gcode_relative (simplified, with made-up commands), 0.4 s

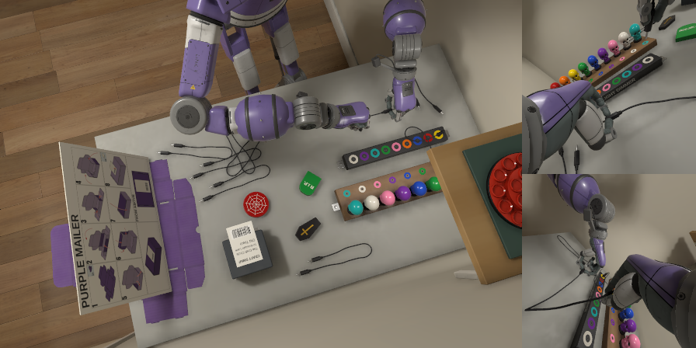R 469 -22 145, 35 25 -90, 23 91 35, 0, tips 15 38 124, 16 58 126, 7 44 63, -11 42 56. L 476 136 41, 1 -5 -100, -94 33 -3, 0, tips 18 -35 106, 19 -56 108, 7 -44 68, -10 -41 60. Base. Camera 619 -485 1181, -19 14 -97, 58 81 1

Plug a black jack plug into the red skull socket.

T1 G91 G1 X11.7 Y-14.1 Z16.4 A-2.8 B-0.1 C0.9 S0.2
T2 G91 G1 X-34.5 Y-79.5 Z40.5 A-8.7 B-2.4 C-7.8 S0.1
T2 M100 (thumb) -0.2 -2.5 -1.5
T2 M100 (index) 0.0 3.0 -1.5
T2 M100 (middle) 0.1 -1.2 -1.5
T2 M100 (ring) 0.0 -1.3 -1.4
